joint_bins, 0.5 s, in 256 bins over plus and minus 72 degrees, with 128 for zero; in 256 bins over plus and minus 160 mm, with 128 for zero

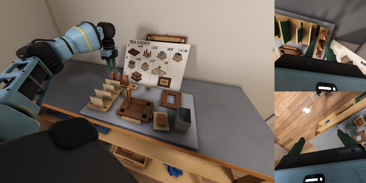R joints 154 39 -89 110 -56 102 -106, 401 -161 1140, 0 0 -100, 0 100 0, 110. L joints 131 62 -93 62 92 -99 -69, 550 562 987, 0 -1 -100, 93 36 -1, 34. Torso joints 378. Head 40 39. Camera 190 55 1290, 59 50 -64, 64 -77 0

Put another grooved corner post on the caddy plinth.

128 128 128 128 128 128 128 255 127 126 126 119 128 130 121 79 128 128 128
